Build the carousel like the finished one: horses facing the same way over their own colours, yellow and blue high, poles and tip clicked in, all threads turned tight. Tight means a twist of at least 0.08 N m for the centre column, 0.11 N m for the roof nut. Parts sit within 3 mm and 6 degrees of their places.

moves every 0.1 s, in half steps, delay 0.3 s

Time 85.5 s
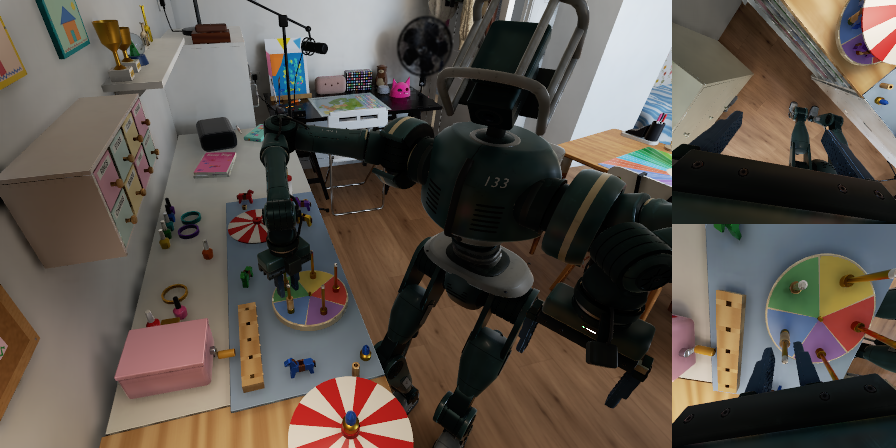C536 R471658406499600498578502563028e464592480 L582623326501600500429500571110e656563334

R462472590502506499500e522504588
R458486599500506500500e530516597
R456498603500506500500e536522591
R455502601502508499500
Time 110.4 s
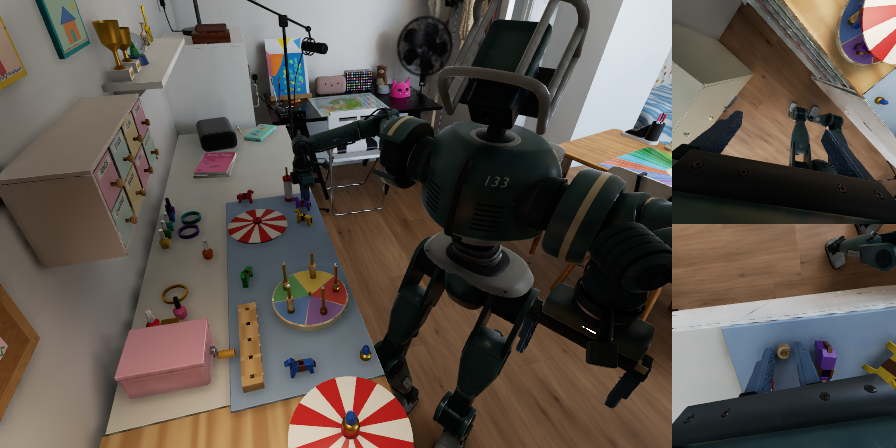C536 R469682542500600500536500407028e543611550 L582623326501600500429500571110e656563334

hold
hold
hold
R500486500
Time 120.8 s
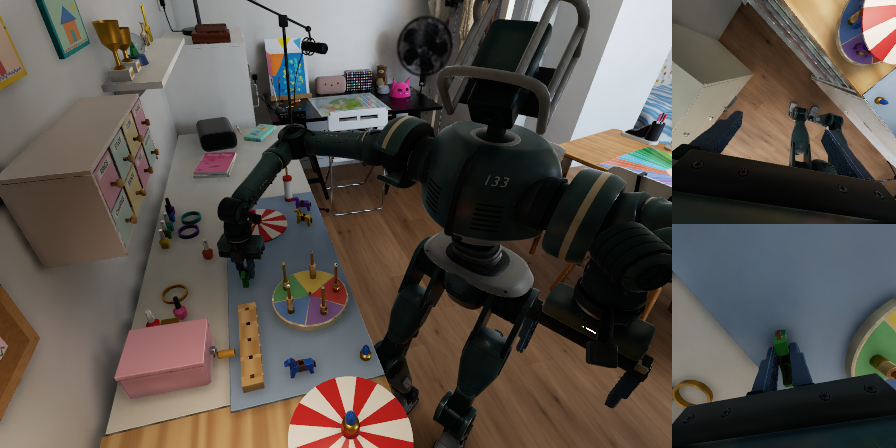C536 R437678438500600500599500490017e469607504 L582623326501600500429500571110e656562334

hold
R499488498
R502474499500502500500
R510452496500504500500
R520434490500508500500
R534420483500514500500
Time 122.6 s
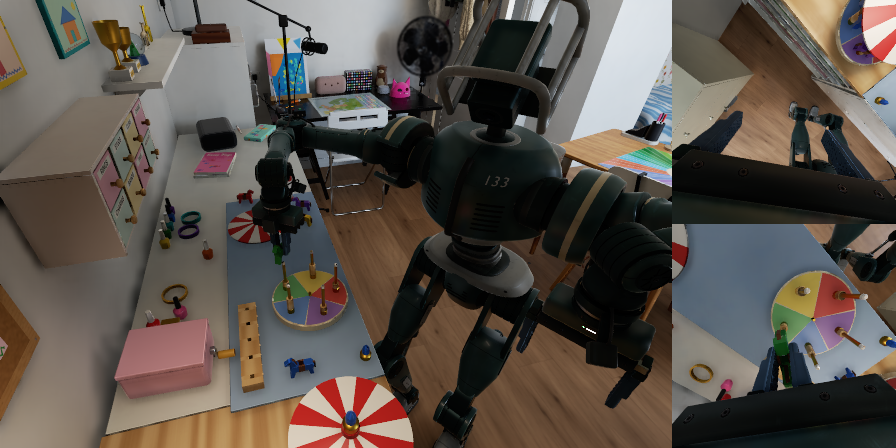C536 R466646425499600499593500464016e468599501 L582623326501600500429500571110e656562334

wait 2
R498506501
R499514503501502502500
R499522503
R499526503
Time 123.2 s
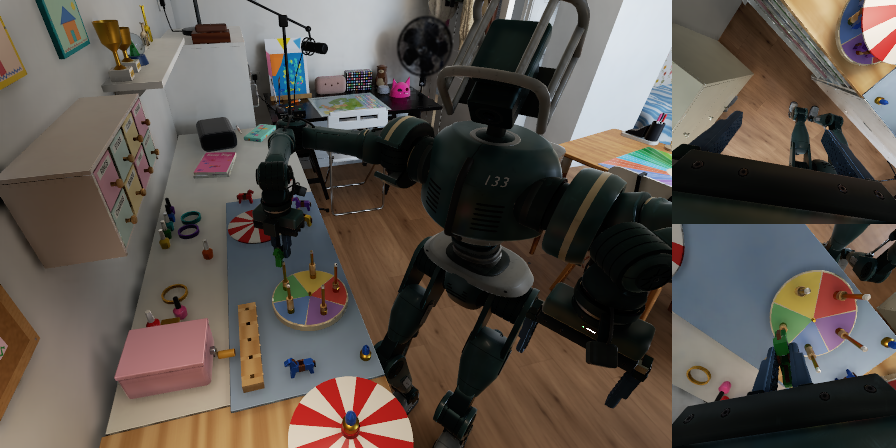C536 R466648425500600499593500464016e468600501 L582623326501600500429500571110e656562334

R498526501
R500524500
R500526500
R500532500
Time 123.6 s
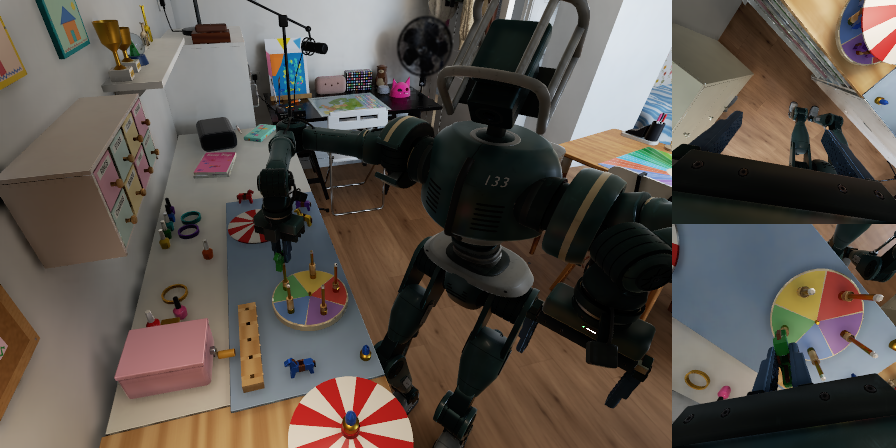C536 R466653426499600499593501463016e468601501 L582623326501600500429500571110e656562334

R500542500
R500550500
R500550500
R500542500
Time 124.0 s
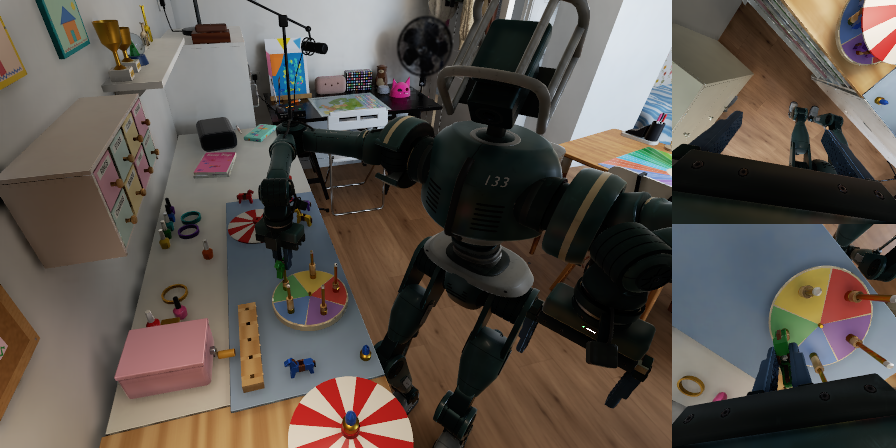C536 R466659426499600499593501464016e468603501 L582623326501600500429500571110e656562334

R500530500
R499518498
hold
hold
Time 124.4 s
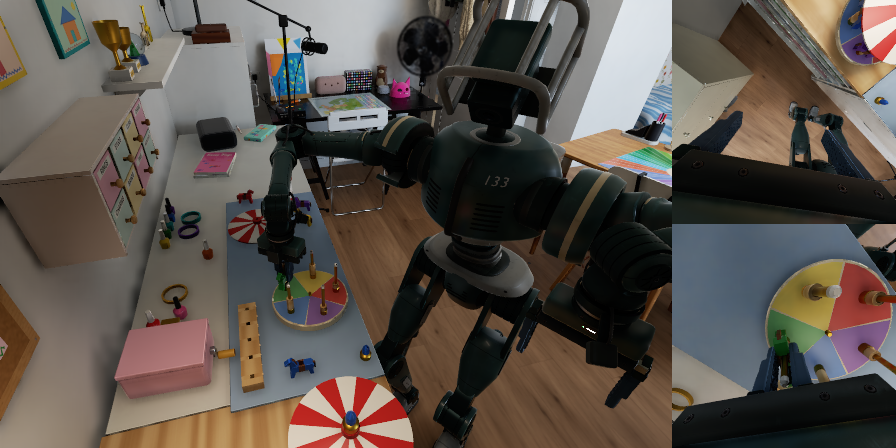C536 R466669426499600499593501464016e468606501 L582623326501600500429500571110e656562334

hold
R498502501500500500512
hold
R500502500
hold
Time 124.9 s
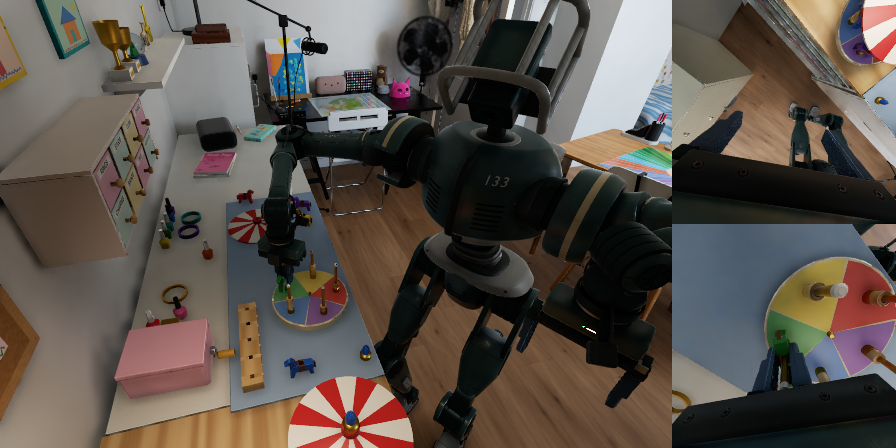C536 R466671425499600499593501464016e468607501 L582623327501600500429500571110e656562334

R500492500
R500480500
R500456500
R500430500
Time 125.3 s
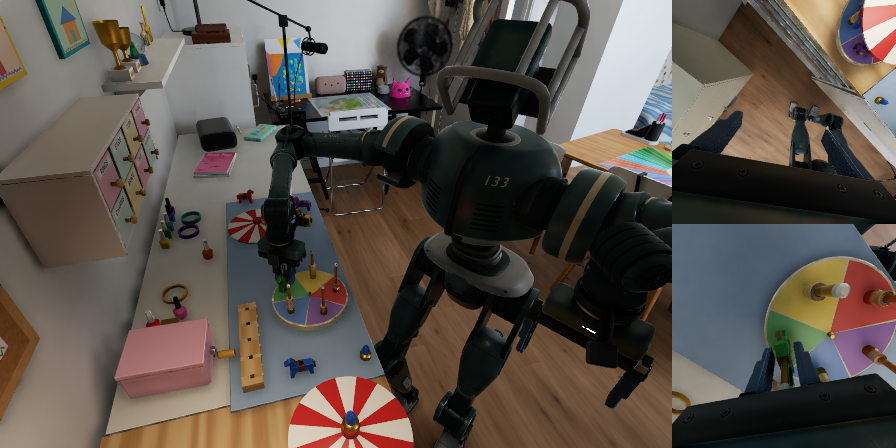C536 R466671426499600499593501463028e468607501 L582623326501600500429500571110e656562334

R498420501500500500507e500472504 Le500500500
R500426504
R502444522500496500500
R503468550500488500500
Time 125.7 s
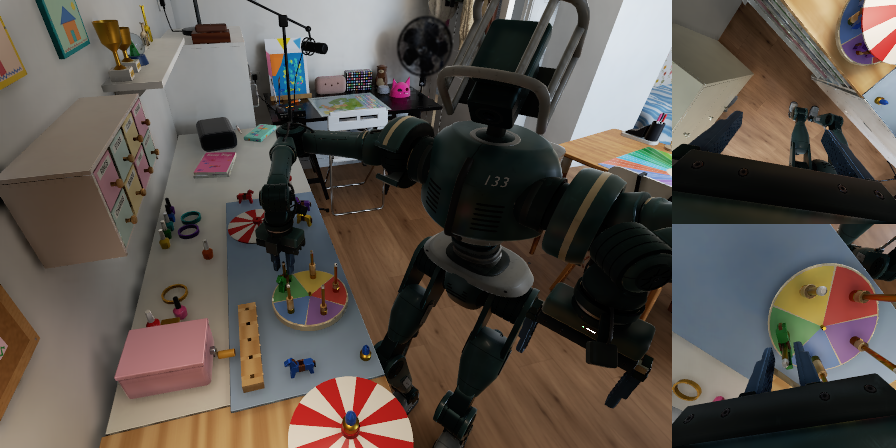C536 R465662426499600499593501463028e468604501 L582623326501600500429500571110e656562334

R506488570499480498500
R506498574499470498500
R505502568502464499500
R504504563502462499500
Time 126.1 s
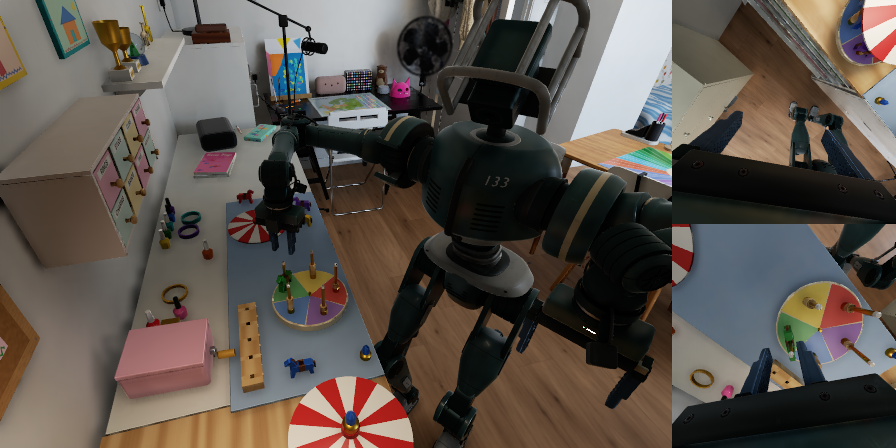C536 R466649433499600499595501469035e470600507 L582623326501600500429500571110e656562334

R506506562500462500500
R506508562500462500500
R505508561502462499500
R505508561502462499500
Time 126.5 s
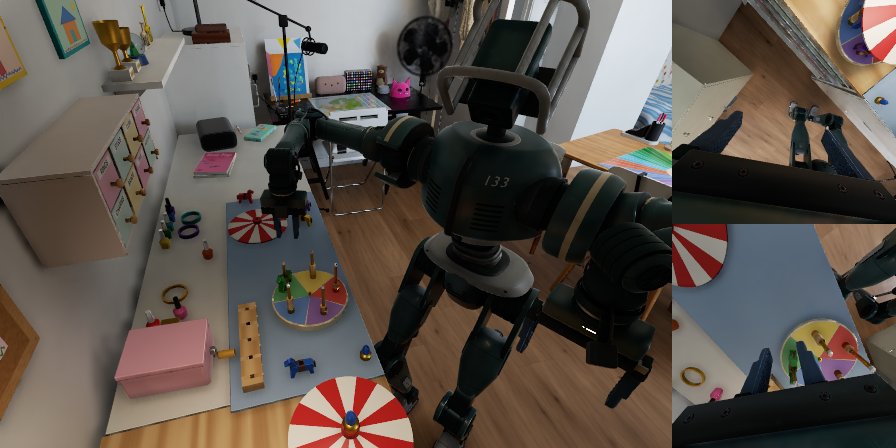C536 R467650448499600499600501495035e479600521 L582623326501600500429500571110e656562334

R503510562500462500500
R506510562500460500500e555502543
R505510561502460499500
R505512561501462497500
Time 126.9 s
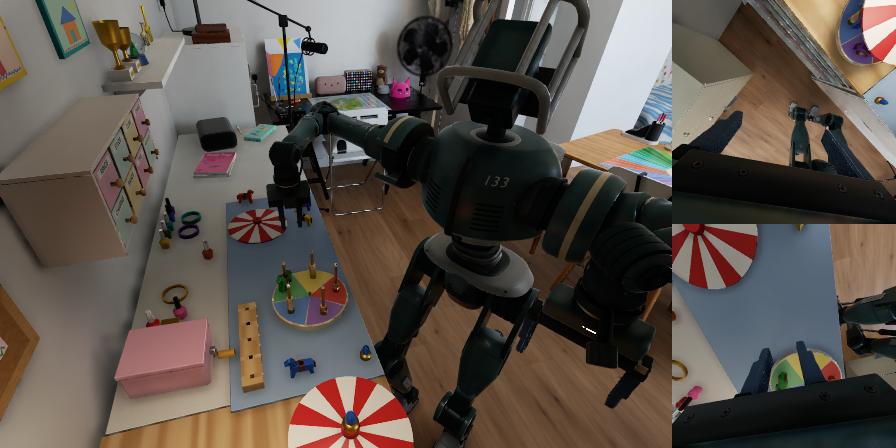C536 R468652461499600499597501524035e490600532 L582623326501600500429500571110e656562334

R505514561499462498500
R505514561500462500500
R505512561501462502500
R505514561500462500500e555504520
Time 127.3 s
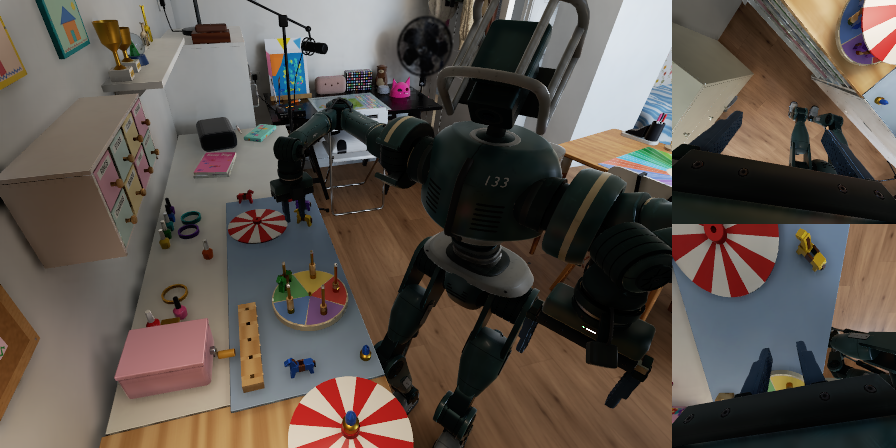C536 R469654475500600499586500551035e502599541 L582623326501600500429500571110e656563334

R505516561502460499500
R505516561500460500500
R504520563500462500500
R506524570500466500500
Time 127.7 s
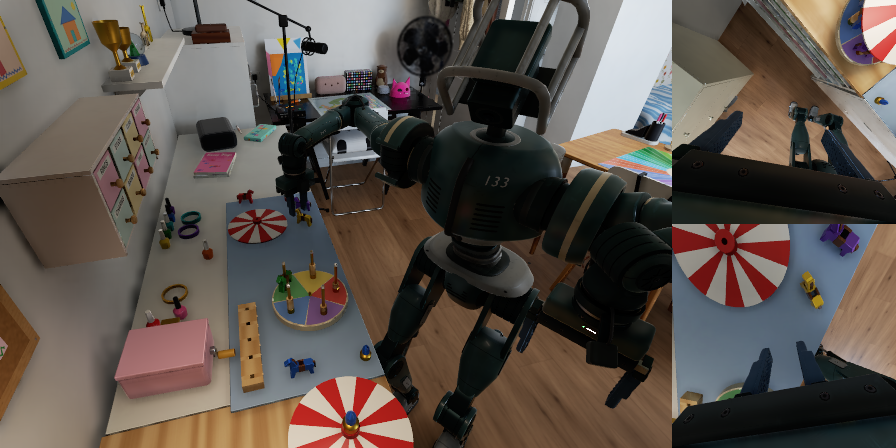C536 R470657488500600499568500573035e515599547 L582623326501600500429500571110e656563334

R505532565500474500500
R504538552500484500500e534504505
R502546534500492500500e515506502
R500556514e494508499
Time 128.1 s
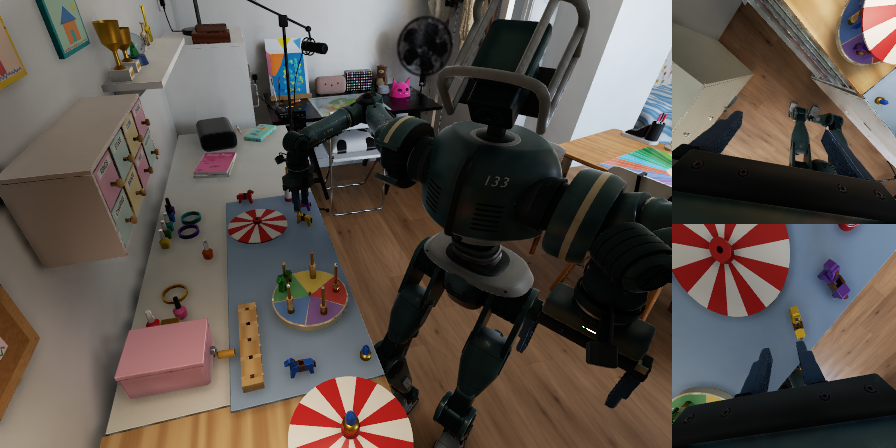C536 R471662502500600500547500589035e527598550 L582623326501600500429500571110e656562334

R499556503e485506498
R500544500e487506499
R500526500e489502497
Re497502499
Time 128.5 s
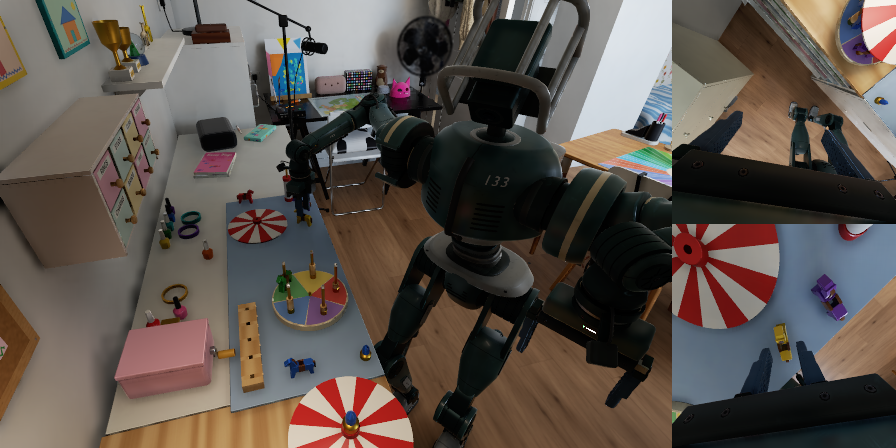C536 R471673508500600499542500591035e531598550 L582623327501600500429500571110e656562334

hold
hold
hold
hold
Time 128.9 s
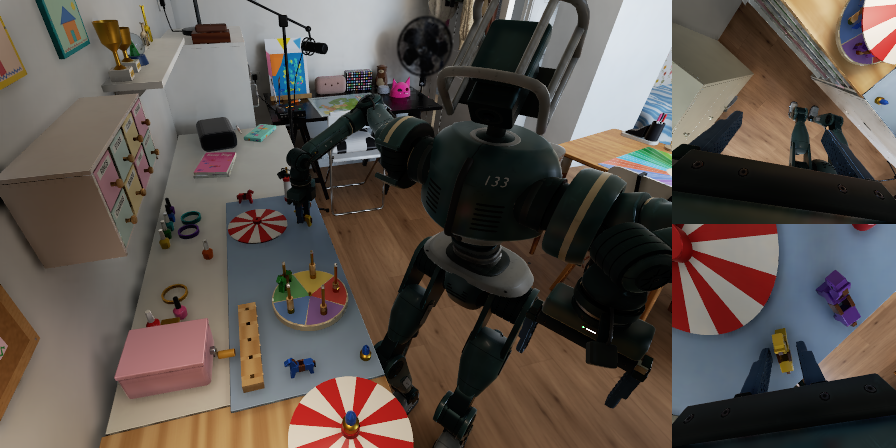C536 R471678508500600499542500591035e529599550 L582623326501600500429500571110e656563334

R502504499503500501500
R502506499503502501465
hold
hold
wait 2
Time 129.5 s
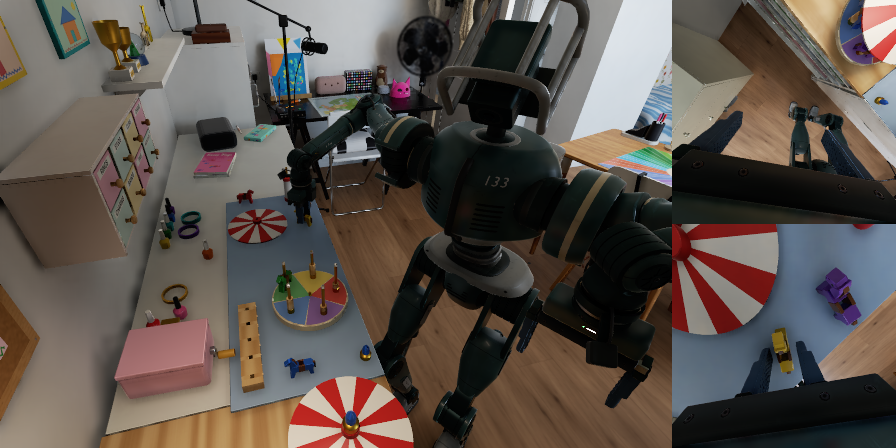C536 R471679508500600501542500591030e529599550 L582623326501600500429500571110e656563334

hold
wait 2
R500490500
R500478493
R502464473500498500500
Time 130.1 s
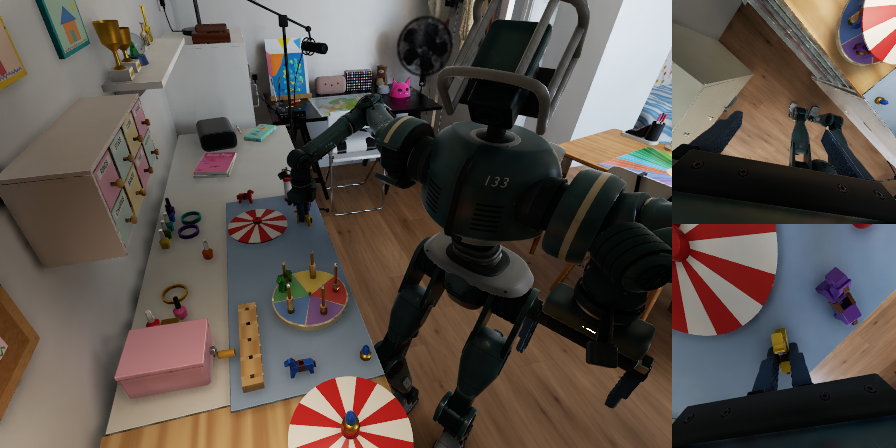C536 R471679508500600501542500591016e529599550 L582623326501600500429500571110e656563334

R503454451500494500500
R500450432500490500500e466504495
R496450418499488498500e445514487
R492452408499486498500
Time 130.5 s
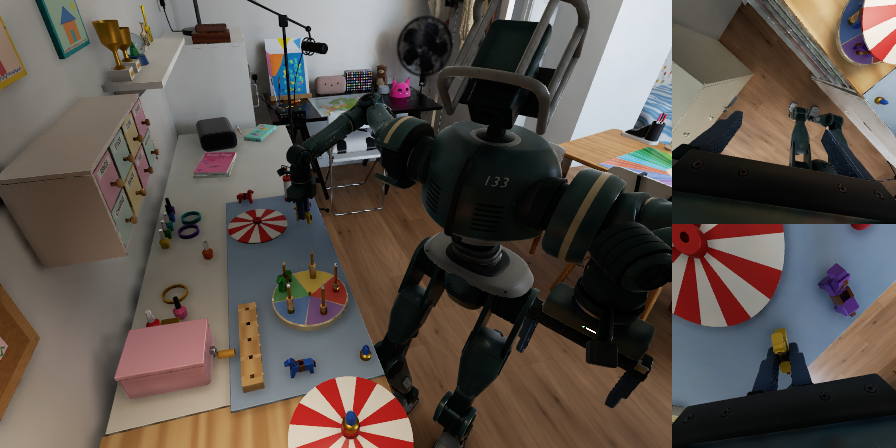C536 R471674506500600501542500591016e529598550 L582623327501600500429500571110e656563334

R491454406498484501500
R496456406498482501500
R503458406500482500500
R512460405500484500500
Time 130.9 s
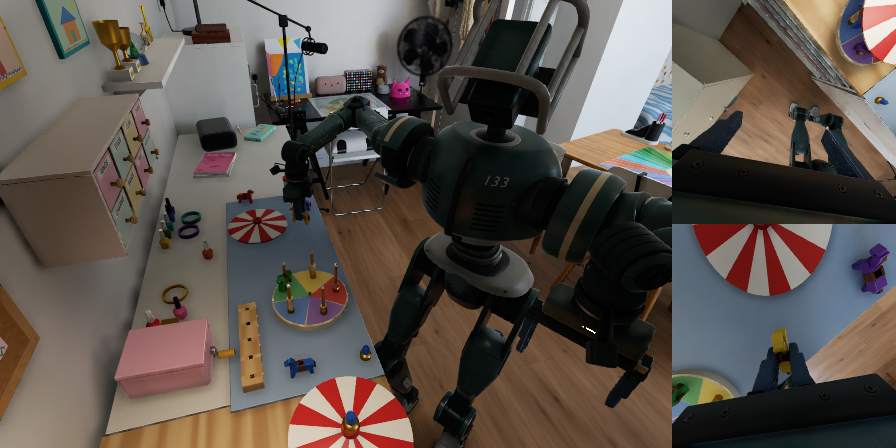C536 R471663489500600500534500594016e517600547 L582623327501600500429500571110e656562334

R520462407498484501500
R530464408497484499500
R535466410497484499500
R537470411500486500500
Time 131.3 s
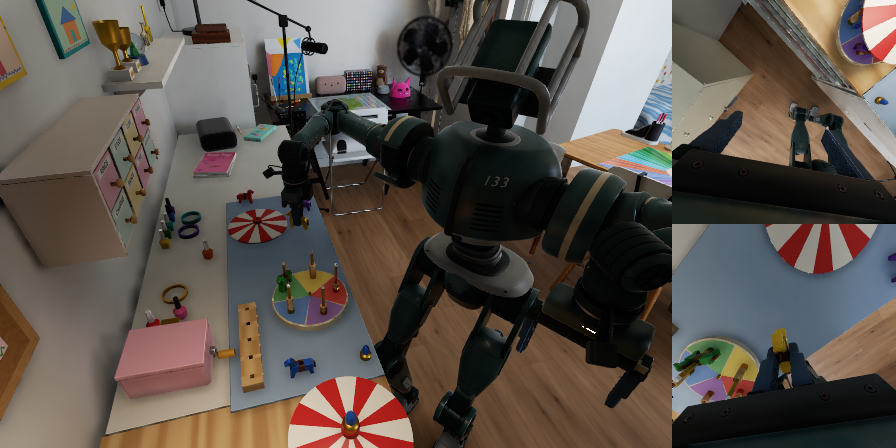C536 R472653466499600500520500598016e499600539 L582623326501600500429500571110e656562334

R534478415500488500500
R526490428500492500500
R514502444497496499500e462492443 Le500500500
R507516470497498499500
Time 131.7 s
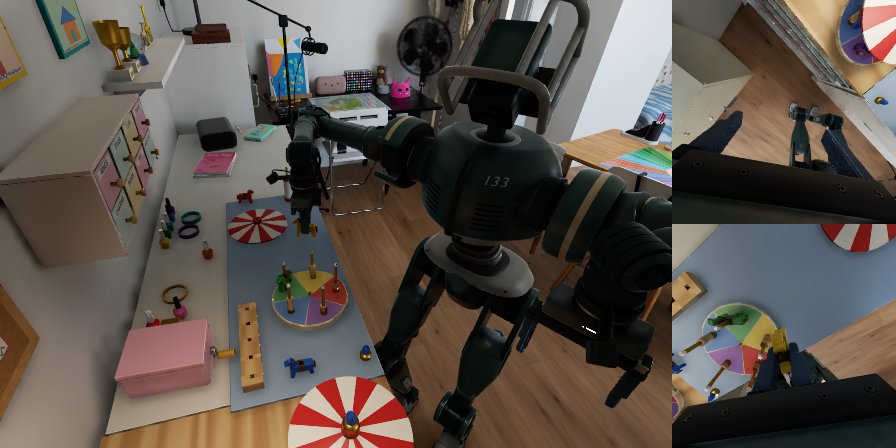C536 R480646446499600500509500600016e481600524 L582623326501600500429500571110e656562334

R503522489
R500516500500500500500
hold
hold
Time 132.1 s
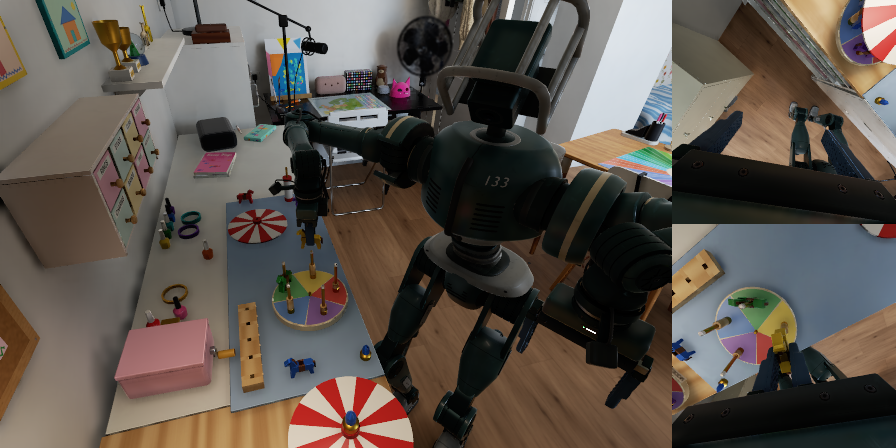C536 R483646436499600499506501600016e473599511 L582623326501600500429500571110e656562334

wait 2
R500506500
R501512502
R501518502
R501524502
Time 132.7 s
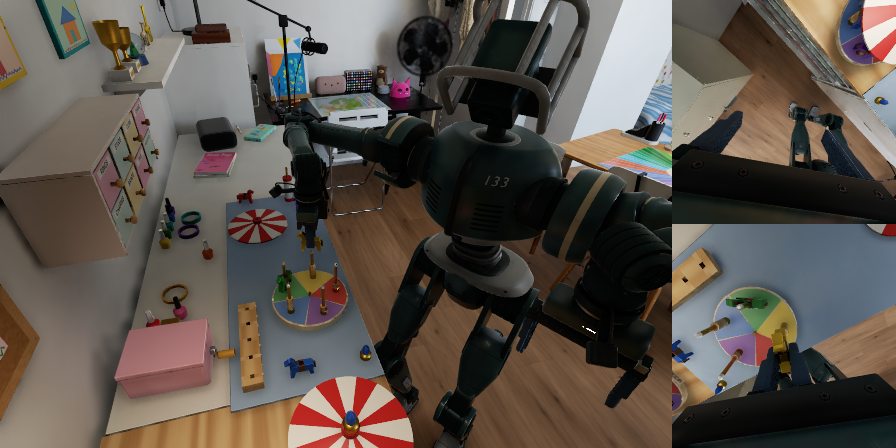C536 R483648436499600499506501600016e473599511 L582623326501600500429500571110e656562334

R500524500500502500500
R500524500
R500528500
R500534500
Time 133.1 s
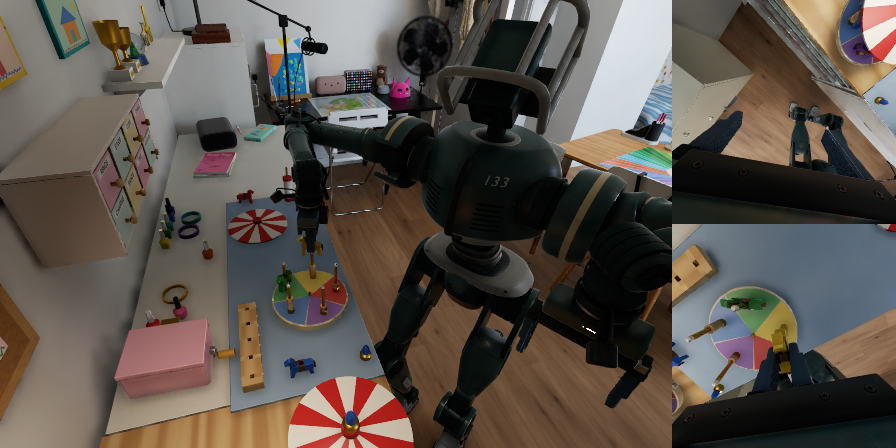C536 R483653437499600499506501600016e473600512 L582623326501600500429500571110e656562334

R500540500
R500542500
R500532500
R500520500
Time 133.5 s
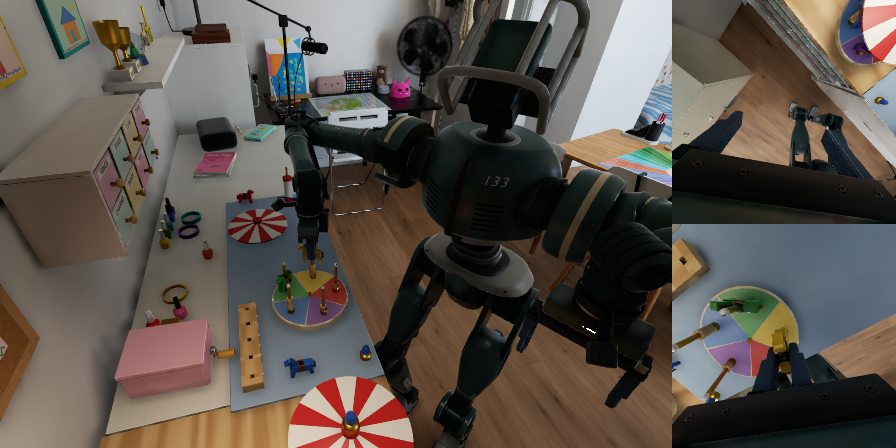C536 R483659436499600499507501600016e473602512 L582623326501600500429500571110e656562334

R500510500
hold
hold
R500502500500500500512
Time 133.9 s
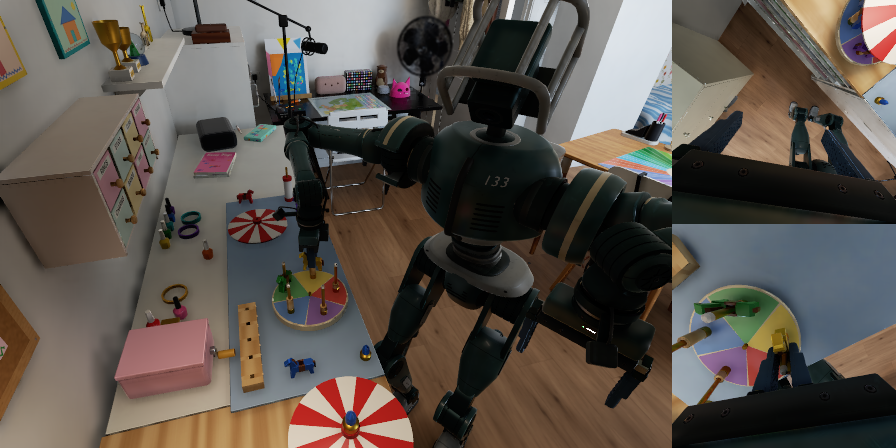C536 R483666436499600499507501600016e473603511 L582623326501600500429500571110e656562334

hold
R500502500
hold
R500498500
R500488500
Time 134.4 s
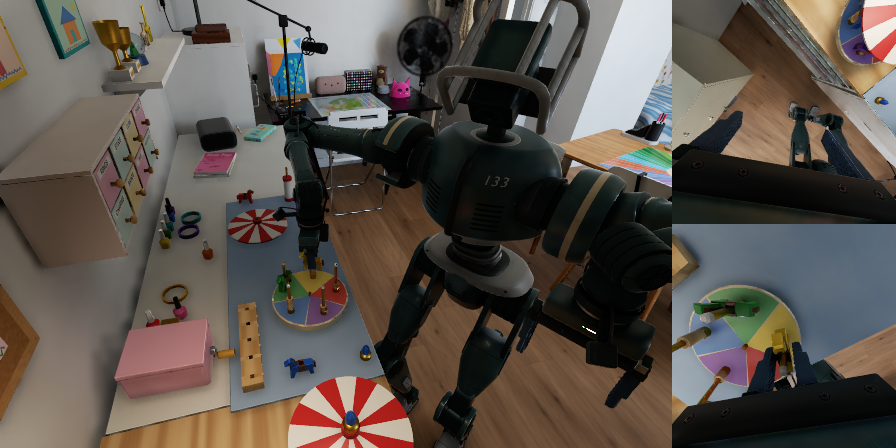C536 R483666436499600499507501600028e473603511 L582623326501600500429500571110e656562334

R499474498500500500507
R499452498
R500436496
R499436484500498500500
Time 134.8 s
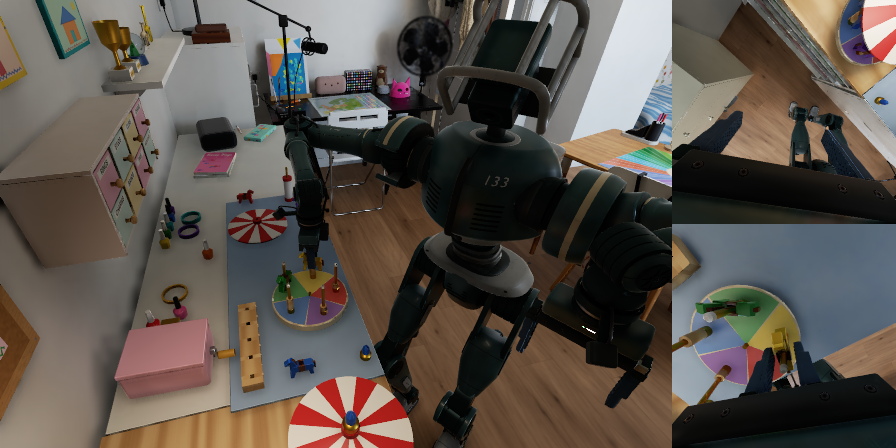C536 R483664436499600499507501600028e473603511 L582623326501600500429500571110e656562334

R499448468500496500500
R496464441500494500500e471486435
R496478418502490499500e463486407
R495494402502486499500e465492395
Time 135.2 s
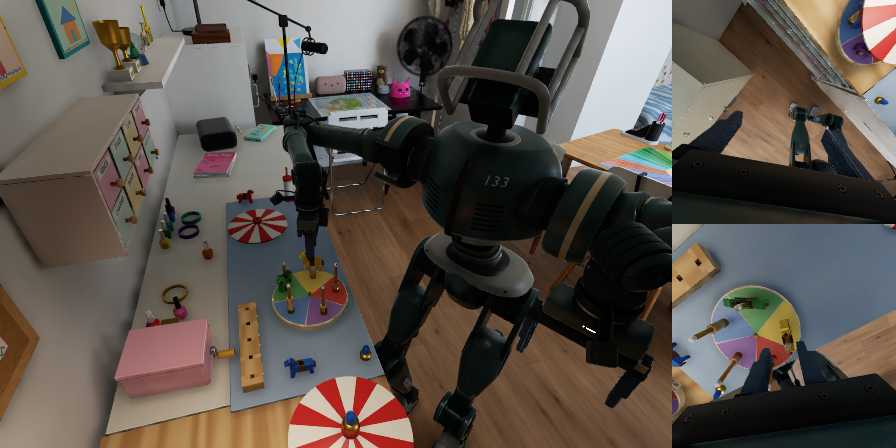C536 R483652434499600499506501600035e472601510 L582623327501600500429500571110e656562334

R496506396500484500500
R496514396500484500500
R495520397500486500500
R495526397498486501500
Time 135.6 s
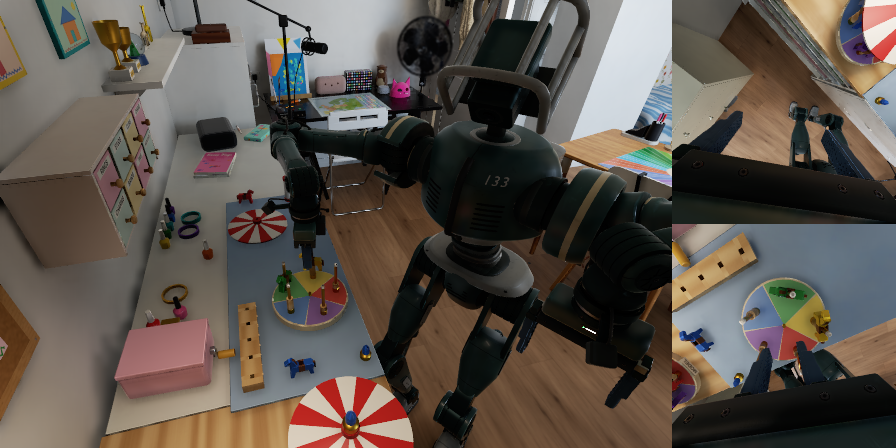C536 R482648416500600500497500600035e465598492 L582623326501600500429500571110e656562334

R496530399498484501500
R495534402500484500500
R495540402500484500500
R494546407498486501500
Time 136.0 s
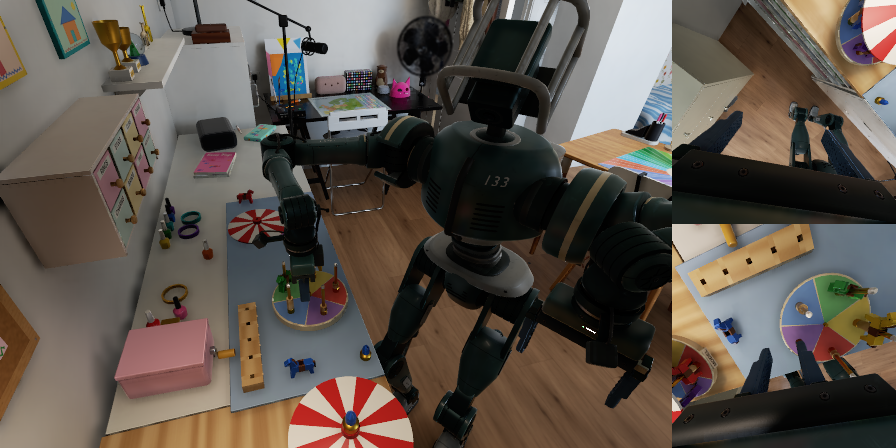C536 R482652393500600500486500599035e463600469 L582623326501600500429500571110e656562334

R495548416498490501500
R496548441
R498552466498498501500
R497556488
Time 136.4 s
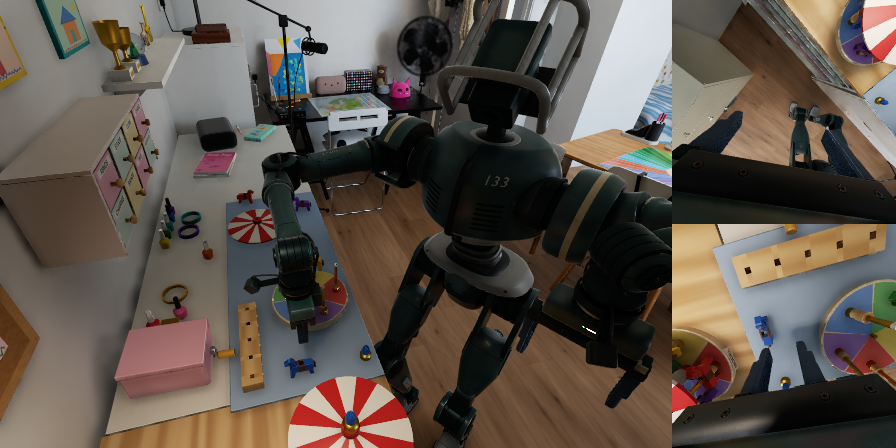C536 R481661373500600501476499597035e467604448 L582623326501600500429500571110e656562334

R498558497
R498548501
R498534501
R498516501
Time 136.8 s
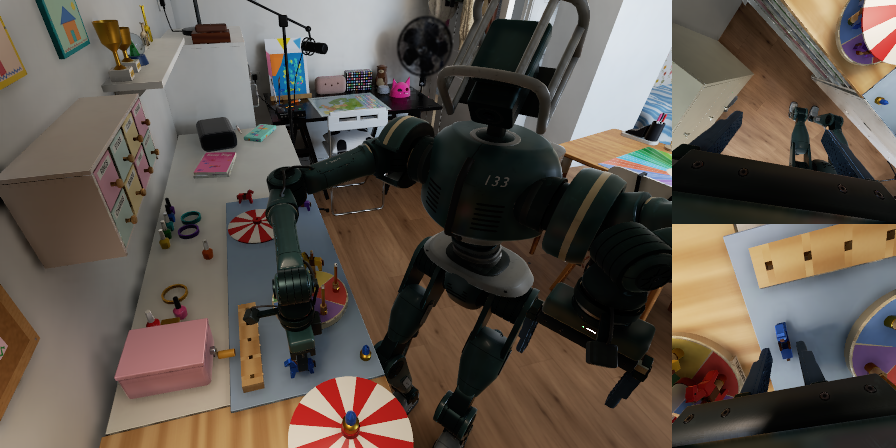C536 R481672366500600501474499597035e471609440 L582623326501600500429500571110e656562334

R501504502
hold
R500500500
hold
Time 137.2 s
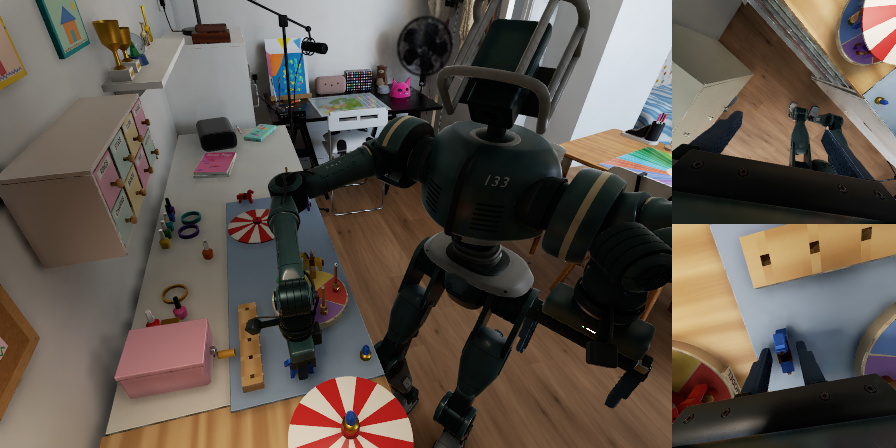C536 R481678366500600500474500597035e471613440 L582623326501600500429500571110e656562334

hold
hold
hold
R498502501499500498465
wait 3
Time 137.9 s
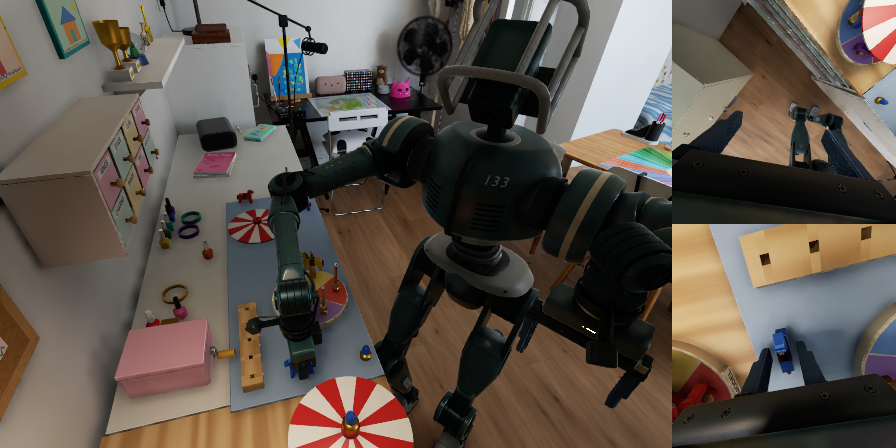C536 R481678366500600500474500597034e471613440 L582623326501600500429500571110e656562334

hold
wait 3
R498488501500502500500
R498474504500506500500
R497466511500522500500
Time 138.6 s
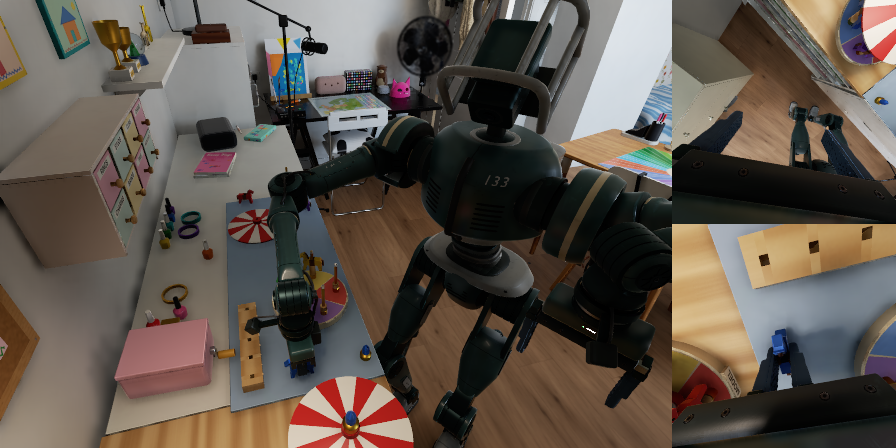C536 R481678366500600500474500597016e471613440 L582623326501600500429500571110e656562334

R497464518503540501500e490478518
R495468522503556501500e489480521
R495472522500566500500e489484521
R496476519500572500500
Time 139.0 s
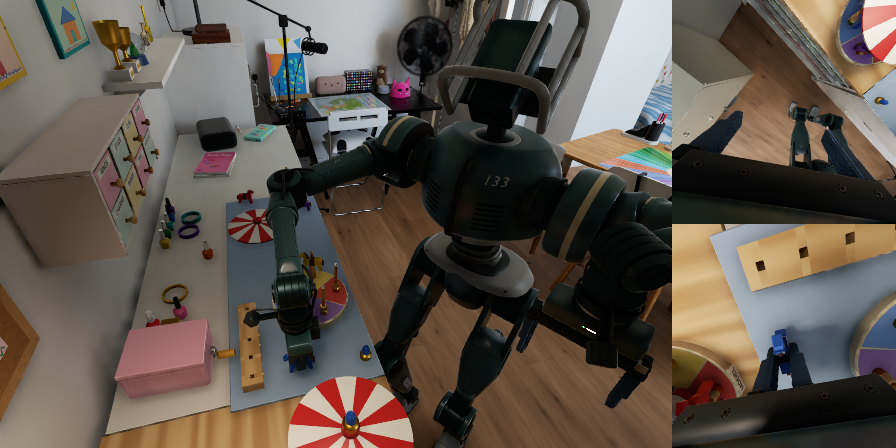C536 R480674367500600499481501598016e470611442 L582623326501600500429500571110e656562334

R494478518501572502500
R496480519501572502500
R496480519500572500500
R496480519500572500500
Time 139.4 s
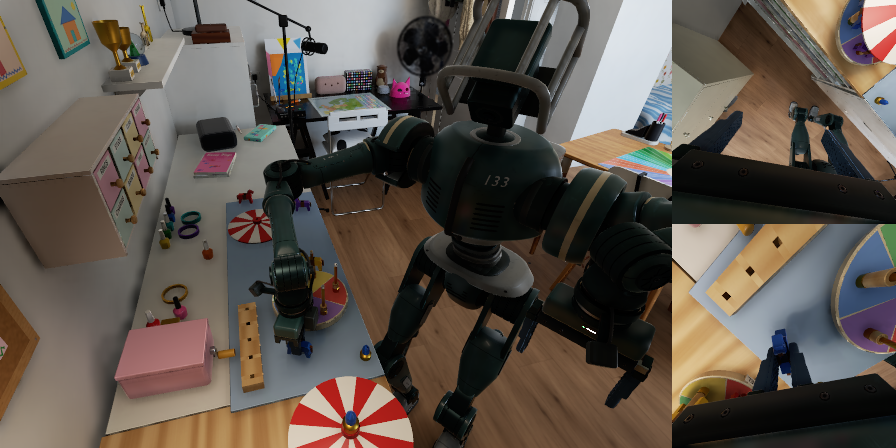C536 R479668371500600500522500598016e468607446 L582623326501600500429500571110e656562334

R496480519502572499500
R496480519502572499500
R496480519501572502500
R496482519501572502500
